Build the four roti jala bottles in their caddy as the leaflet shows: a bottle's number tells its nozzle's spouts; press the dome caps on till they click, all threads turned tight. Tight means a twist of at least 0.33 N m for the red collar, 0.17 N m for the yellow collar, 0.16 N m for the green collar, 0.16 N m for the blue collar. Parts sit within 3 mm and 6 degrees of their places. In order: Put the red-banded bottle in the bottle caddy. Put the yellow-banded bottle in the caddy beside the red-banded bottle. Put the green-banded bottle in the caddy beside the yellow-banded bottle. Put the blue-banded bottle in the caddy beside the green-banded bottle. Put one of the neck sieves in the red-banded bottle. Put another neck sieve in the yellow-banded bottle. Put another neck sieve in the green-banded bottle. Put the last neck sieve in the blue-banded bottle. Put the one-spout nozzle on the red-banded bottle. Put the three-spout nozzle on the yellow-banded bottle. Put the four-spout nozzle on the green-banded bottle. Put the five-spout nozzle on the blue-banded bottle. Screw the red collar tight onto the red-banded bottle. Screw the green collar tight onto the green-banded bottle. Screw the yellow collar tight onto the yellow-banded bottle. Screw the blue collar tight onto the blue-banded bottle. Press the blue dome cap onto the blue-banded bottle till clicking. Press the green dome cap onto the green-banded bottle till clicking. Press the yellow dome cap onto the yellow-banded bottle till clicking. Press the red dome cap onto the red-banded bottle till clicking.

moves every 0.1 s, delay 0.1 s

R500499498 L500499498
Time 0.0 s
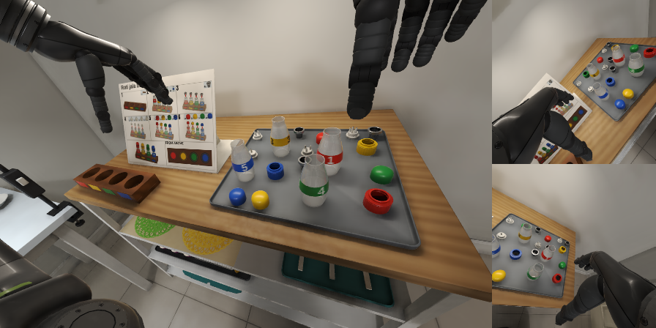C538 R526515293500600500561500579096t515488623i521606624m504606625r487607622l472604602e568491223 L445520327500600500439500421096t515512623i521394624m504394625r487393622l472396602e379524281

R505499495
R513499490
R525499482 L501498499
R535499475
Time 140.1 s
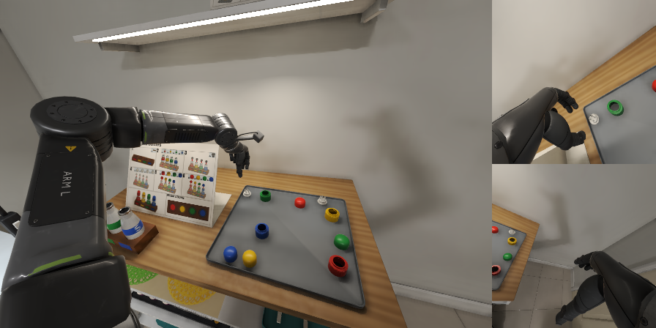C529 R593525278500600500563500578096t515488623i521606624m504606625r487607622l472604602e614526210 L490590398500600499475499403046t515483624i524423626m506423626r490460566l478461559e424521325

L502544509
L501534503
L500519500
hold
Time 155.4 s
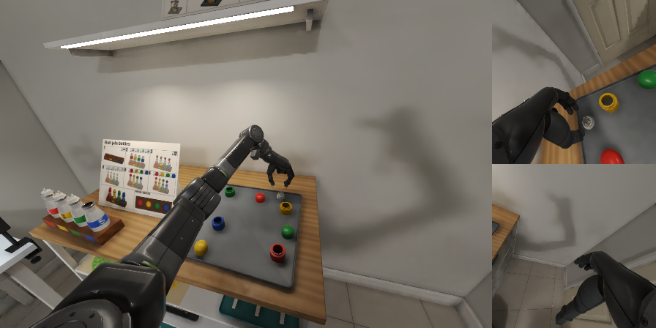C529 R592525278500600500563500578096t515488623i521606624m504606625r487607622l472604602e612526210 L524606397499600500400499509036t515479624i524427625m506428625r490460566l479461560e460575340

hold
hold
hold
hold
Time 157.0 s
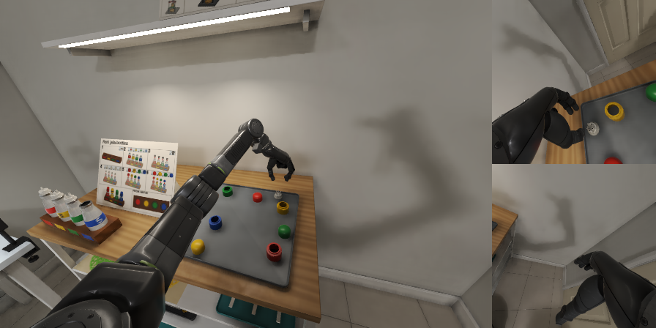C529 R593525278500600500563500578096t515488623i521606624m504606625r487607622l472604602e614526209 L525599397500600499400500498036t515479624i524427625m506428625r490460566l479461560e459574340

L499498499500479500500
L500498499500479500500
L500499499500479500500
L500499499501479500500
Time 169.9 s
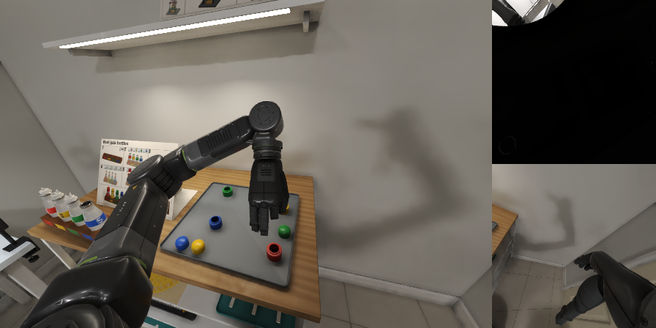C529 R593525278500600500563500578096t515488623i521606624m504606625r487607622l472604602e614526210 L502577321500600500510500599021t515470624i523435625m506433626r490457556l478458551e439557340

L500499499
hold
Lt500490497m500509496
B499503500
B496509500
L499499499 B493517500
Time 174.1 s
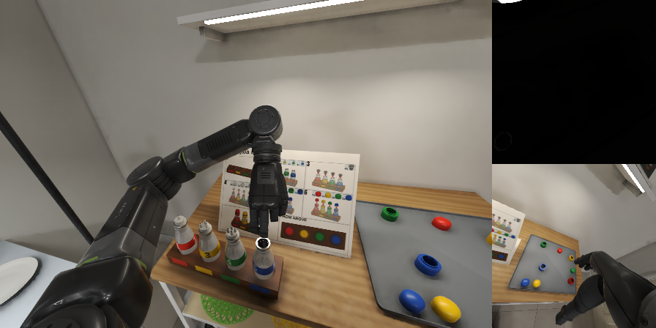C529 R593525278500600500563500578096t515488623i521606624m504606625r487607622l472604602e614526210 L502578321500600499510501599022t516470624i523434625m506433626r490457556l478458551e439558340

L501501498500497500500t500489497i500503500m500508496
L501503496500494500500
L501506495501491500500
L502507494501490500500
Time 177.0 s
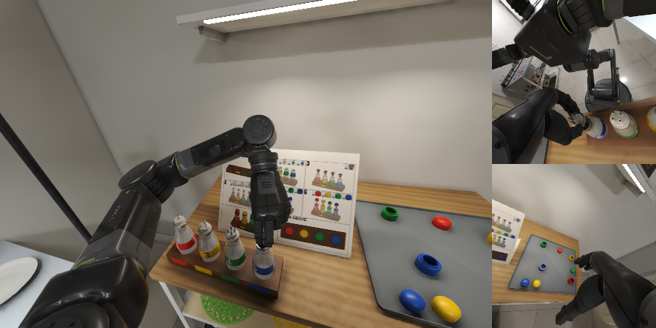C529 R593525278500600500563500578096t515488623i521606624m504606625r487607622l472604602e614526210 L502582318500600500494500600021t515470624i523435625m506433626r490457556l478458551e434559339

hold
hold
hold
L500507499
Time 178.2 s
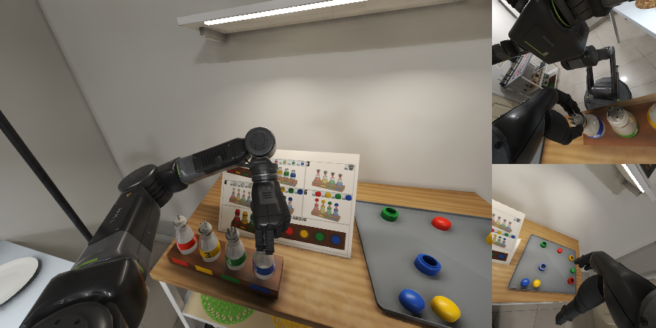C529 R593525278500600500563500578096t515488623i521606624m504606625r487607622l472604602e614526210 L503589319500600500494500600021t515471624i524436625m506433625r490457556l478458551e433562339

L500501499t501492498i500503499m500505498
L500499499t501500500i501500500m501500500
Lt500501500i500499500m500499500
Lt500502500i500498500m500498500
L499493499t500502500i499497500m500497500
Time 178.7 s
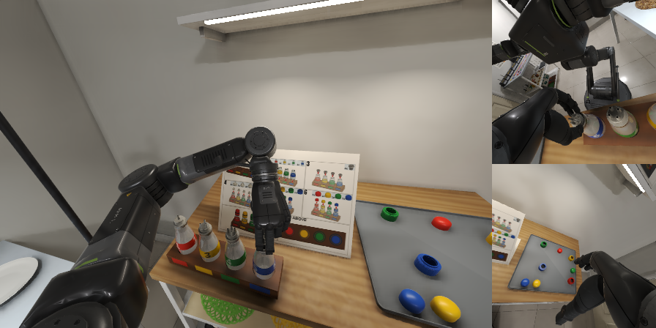C529 R593526278500600500563500578096t515488623i521606624m504606625r487607622l472604602e614526210 L503589319500600500494500600023t515472624i524435625m506432625r490457556l478458551e433562338

L499482499t500503500i500497500m500497500
L502473499501497500500t500506500i500495500m500495500r500501501l500501501
L508469499501493500500t500511500i500489501m500490500r500501504l500502504
L513474499500488500500t500514500i500485501m500486500l500501503
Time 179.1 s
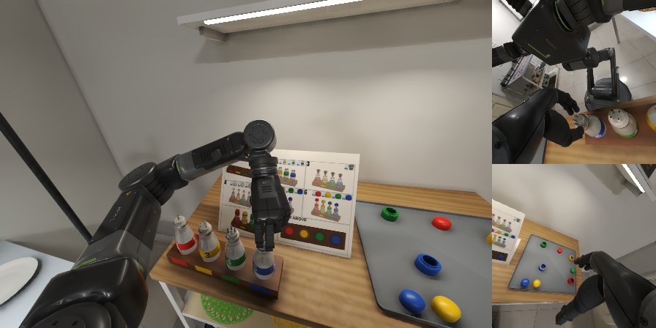C529 R593525278500600500563500578096t515488623i521606624m504606625r487607622l472604602e614526210 L503584319500600500493500600031t515476624i524431625m506428625r490458556l478459551e434561339

L518484500500483500500t500511500m500491500r500501507l501502503e504490501
L520494500500480500500r500501505l501501504
L521498500500479500500r500501504
L521498499500480499500r500500502l500499503
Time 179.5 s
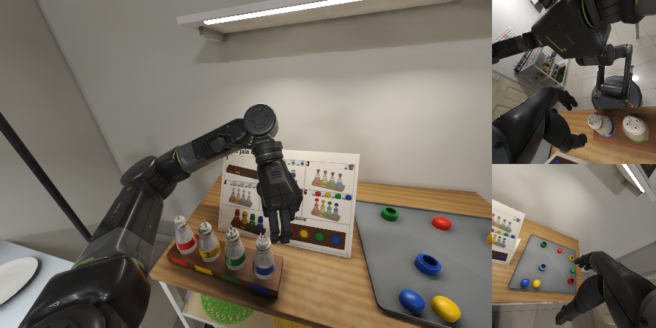C529 R593525278500600500563500578096t515488623i521606624m504606625r487607622l472604602e614526210 L509577319500600500473500596058t515489624i524417626m506416625r490459564l479461556e436557339

L521498499500480499500l500500502
L521498500501480500500
L521498500500479500500
L521499500500479500500
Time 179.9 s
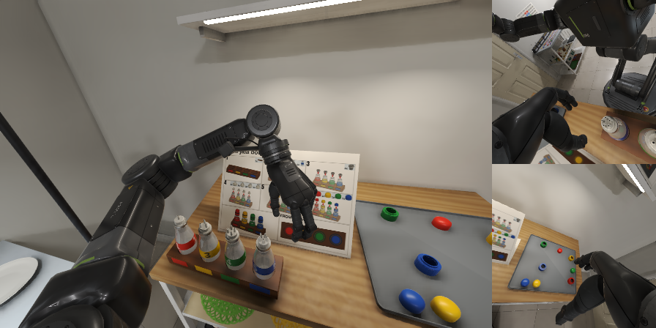C529 R593525278500600500563500578096t515488623i521606624m504606625r487607622l472604602e614526210 L517577319500600500449500586059t515490624i524416626m506416625r490460566l478461559e437556339

L521500499500479499500
L521503499501480499500e502495500
L521506499501480499500
L521510500500480500500
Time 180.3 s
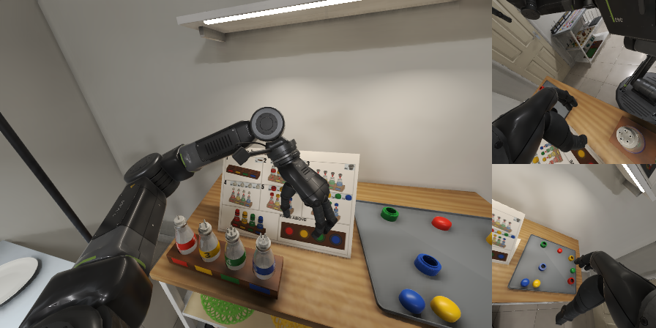C529 R593525278500600500563500578096t515488623i521606624m504606625r487607622l472604602e614526210 L525577320500600500427500568059t515490624i524416626m506416625r490460566l478461560e438555340

L521514500500479500500
L521517500500479499500
L521517500501479499500
L521518499501480499500
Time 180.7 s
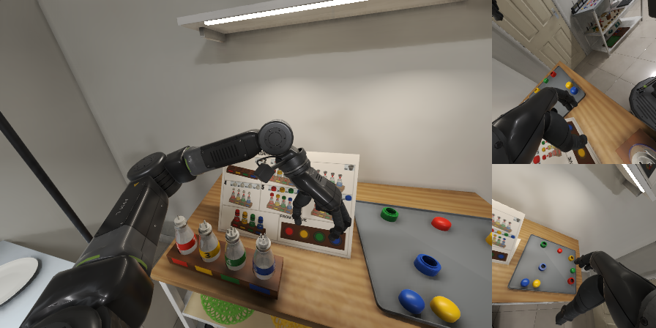C529 R593526278500600500563500578096t515488623i521606624m504606625r487607622l472604602e614526210 L534583320499600500411499546059t515490624i524416626m506416625r490460566l478461560e440555340

L521517499501480500500
L521518499500479500500e512499502
L521517500500479499500e512499502
L521517500500479499500e514500502
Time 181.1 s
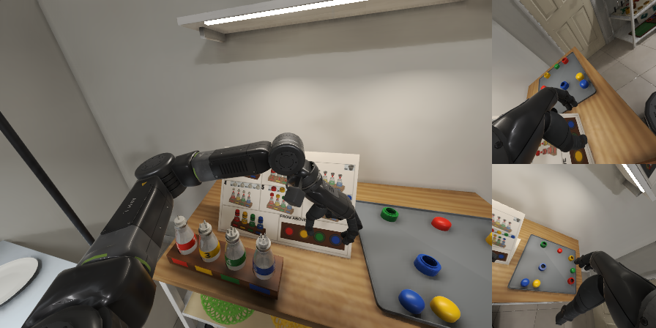C529 R593526278500600500563500578096t515488623i521606624m504606625r487607622l472604602e614526210 L542590321499600500402499521059t515490624i524416626m506416625r490460566l478461560e444556341

L521517500501480499500e520501501
L521517500501480500500
L520517500500480500500
L517514500500483500500
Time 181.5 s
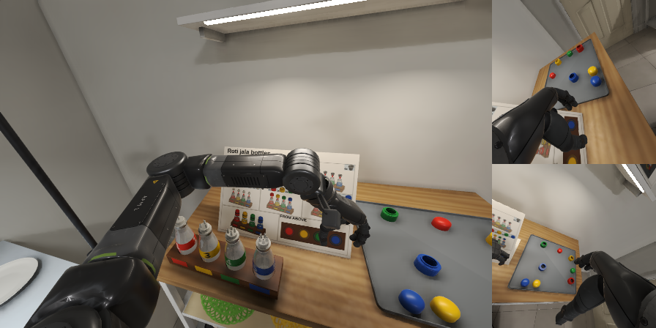C529 R593526278500600500563500578096t515488623i521606624m504606625r487607622l472604602e614526210 L550597321500600500400500494059t515490624i524416626m506416625r490460566l478461560e451556341

L513511500500487499500
L508506499501492499500
hold
hold
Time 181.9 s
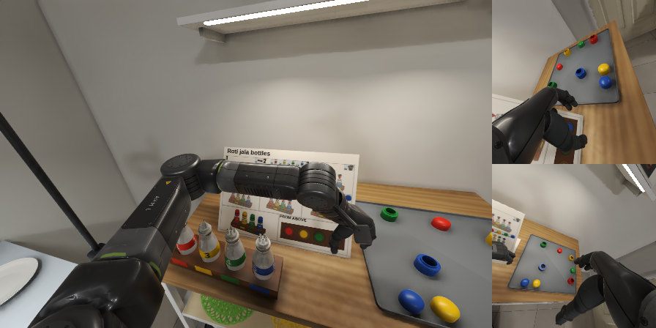C529 R593526278500600500563500578096t515488623i521606624m504606625r487607622l472604602e614526210 L555602321500600500403500476059t515490624i524416626m506416625r490460566l478461560e457558342

hold
L499499500
hold
L499500501
R499499499
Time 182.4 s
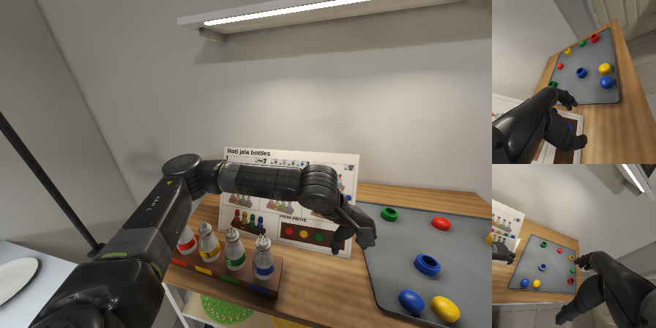C529 R593526278500600500563500578096t515488623i521606624m504606625r487607622l472604602e614526210 L556602321500600500403500475059t515490624i524416626m506416625r490460566l478461560e458558342

hold
L499499499
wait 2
B501498500
B503492500
B506484501
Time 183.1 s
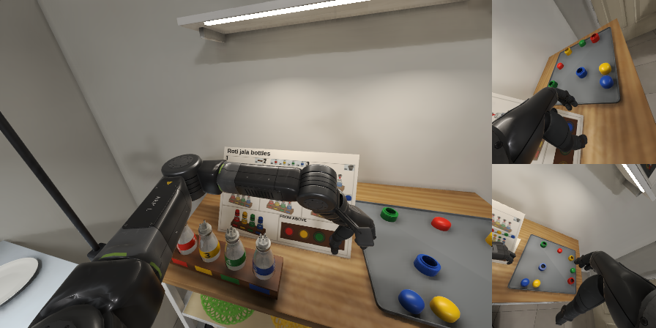C529 R593526278500600500563500578096t515488623i521606624m504606625r487607622l472604602e614526210 L556602322500600500403500475059t515490624i524416626m506416625r490460566l478461560e458558342

L502499498500499501500 B509475502
B512466502
B515458502
B517451502
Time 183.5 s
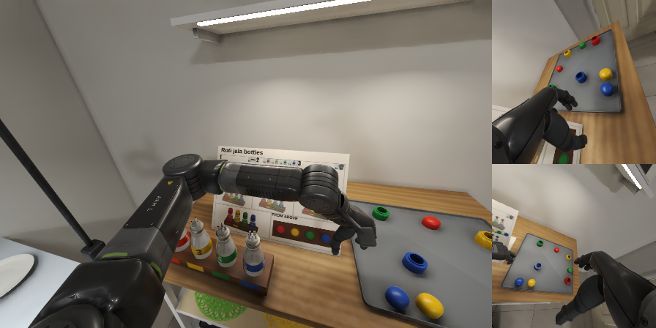C529 R594526278500600500563500578096t515488623i521606624m504606625r487607622l472604602e615526209 L556602321500600500403500474059t515490624i524416626m506416625r490460566l478461560e459558341

B520445502
B522439503
B524435503
B524433503
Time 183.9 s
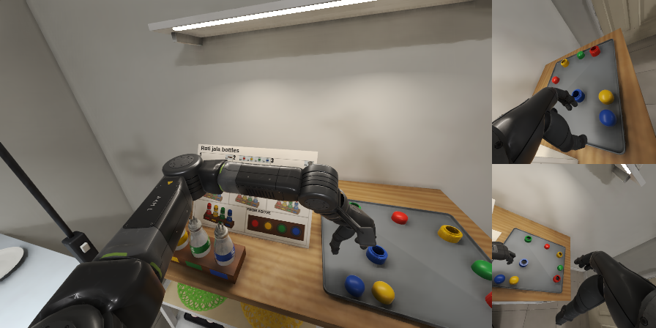C529 R593526278500600500563500578096t515488623i521606624m504606625r487607622l472604602e615526209 L556602322500600500403500474059t515490624i524416626m506416625r490460566l478461560e459558341

B524431503
B524431503
B525432503
B525432503
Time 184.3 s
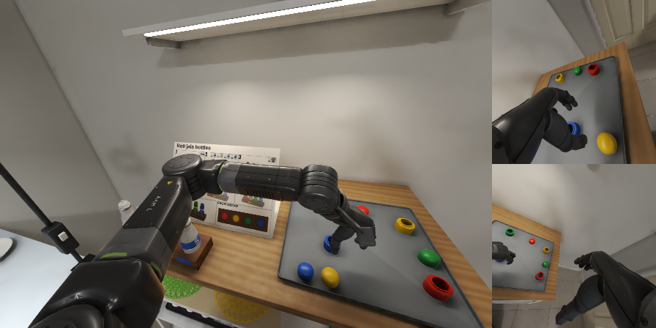C529 R593526278500600500563500578096t515488623i521606624m504606625r487607622l472604602e614526210 L555602322499600500403499474059t515490624i524416626m506416625r490460566l478461560e457558342

B524434504
B521439503
B520445502
B517452502
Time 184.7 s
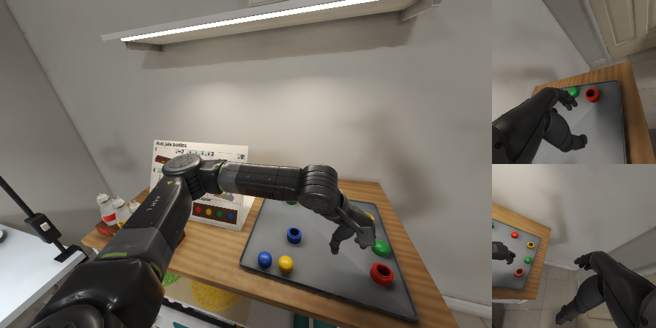C529 R593526278500600500563500578096t515488623i521606624m504606625r487607622l472604602e613526210 L555602322499600500403499474059t515490624i524416626m506416625r490460566l478461560e457558342

B515457502
B512466502
B510474501
B507483501
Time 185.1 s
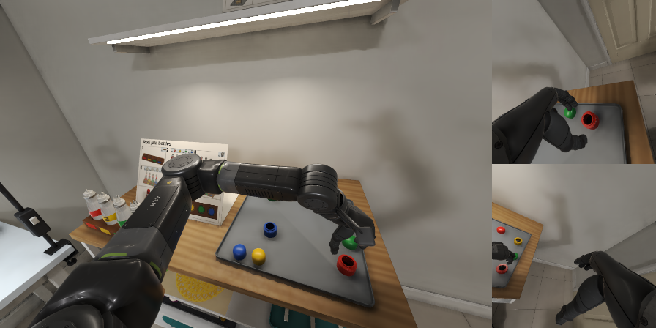C529 R593526278500600500563500578096t515488623i521606624m504606625r487607622l472604602e613526210 L555602322499600500403499474059t515490624i524416626m506416625r490460566l478461560e457558342

B503492500
hold
hold
hold
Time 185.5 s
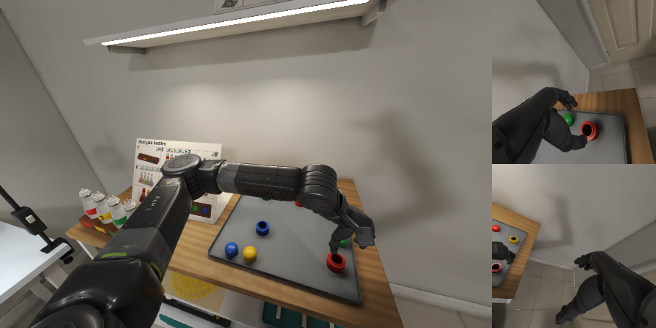C529 R592526278500600500563500578096t515488623i521606624m504606625r487607622l472604602e613526210 L555602322499600500403499474059t515490624i524416626m506416625r490460566l478461560e456558342

hold
hold
hold
hold
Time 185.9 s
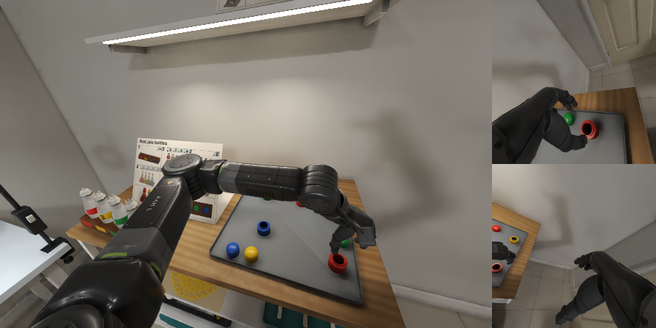C529 R593526278500600500563500578096t515488623i521606624m504606625r487607622l472604602e614526210 L556602322499600500403499474059t515490624i524416626m506416625r490460566l478461560e458558342

hold
L499489499
L499480500500499500500
L499473500500494500500
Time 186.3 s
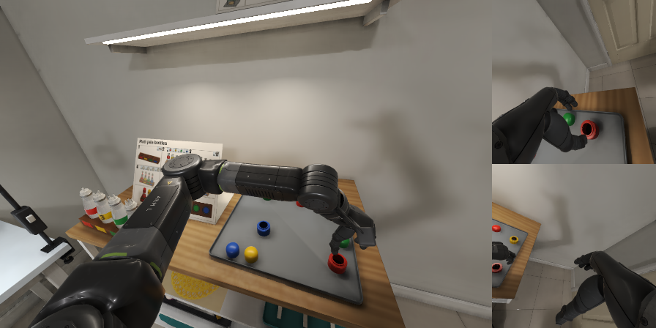C529 R593526278500600500563500578096t515488623i521606624m504606625r487607622l472604602e614526210 L555601321499600500403499474059t515490624i524416626m506416625r490460566l478461560e458557342

L497474501500489500500
L497482501500485500500
L496491502500482499500
L496498501500481500500
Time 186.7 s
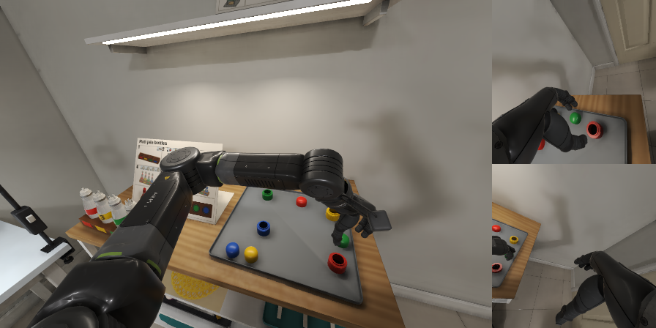C529 R593526278500600500563500578096t515488623i521606624m504606625r487607622l472604602e614526210 L555592322500600500407500463059t515490624i524416626m506416625r490460566l478461560e459553341

L496500502501481500500
L496506501501481500500e509496499
L496516501501482500500
L496529501500486500500
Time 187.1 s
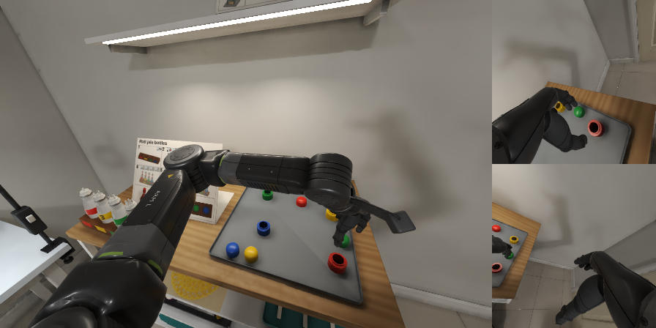C529 R593526278500600500563500578096t515488623i521606624m504606625r487607622l472604602e614526210 L554593323500600500419500441059t515490624i524416626m506416625r490460566l478461560e461552341

L497539501500491500500
L498536500500495500500
L499526499
L499513499
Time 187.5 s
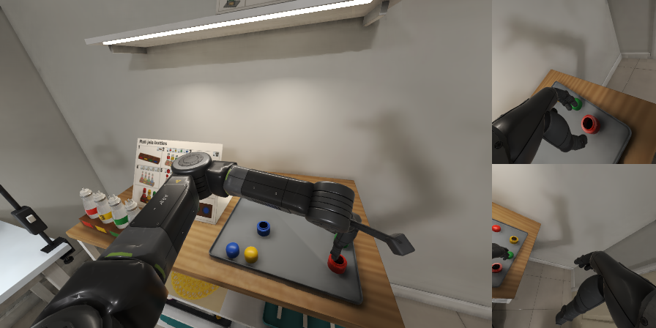C529 R593526278500600500563500578096t515488623i521606624m504606625r487607622l472604602e614526210 L553606324500600500429500430059t515490624i524416626m506416625r490460566l478461560e464558341

hold
hold
hold
hold
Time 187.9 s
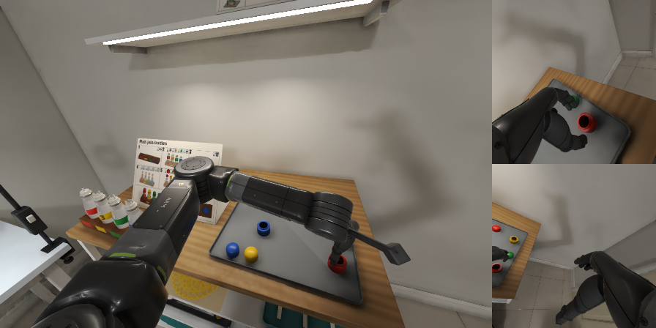C529 R593526278500600500563500578096t515488623i521606624m504606625r487607622l472604602e614526210 L553609323500600500429500430059t515490624i524416626m506416625r490460566l478461560e464560341

L501510500
L503521501e502509500
L502529500e502513500
L501526500500500499500e500511500
L499517499e499510500
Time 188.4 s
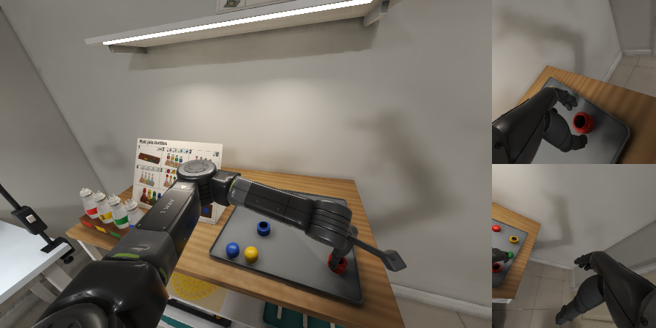C529 R593526278500600500563500578096t515488623i521606624m504606625r487607622l472604602e614526210 L553616324500600500429500430059t515490624i524416626m506416625r490460566l478461560e464562341

hold
hold
Lt500497500i500503500m500503500
Lt500491500i500508500m500508500
